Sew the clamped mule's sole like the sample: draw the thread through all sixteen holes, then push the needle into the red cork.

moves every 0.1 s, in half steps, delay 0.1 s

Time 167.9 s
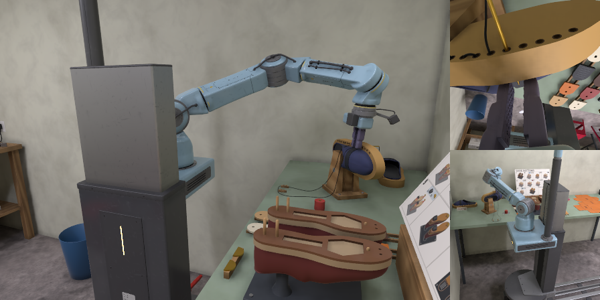C514 R603563478491600504512505401012e546502529

R504502506500500500488
R502502506
hold
hold
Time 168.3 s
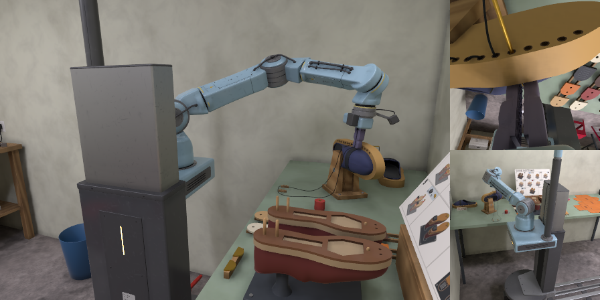C514 R603564479491600504512505401002e546503530

hold
hold
hold
R486500497
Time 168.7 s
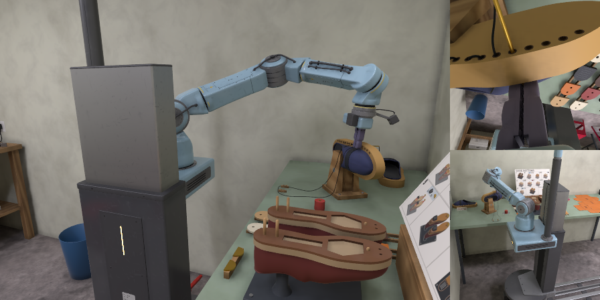C514 R603564479491600504512505401001e546503530

R470500496
R454500495
R448504493
R458506495
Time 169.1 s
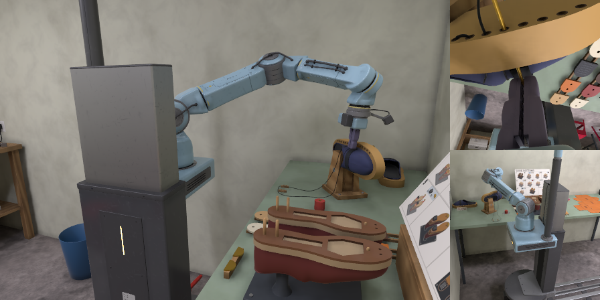C514 R596564478492600504512505401001e544499534

R476508497
hold
R498502500500500500510
R498500500500500500506
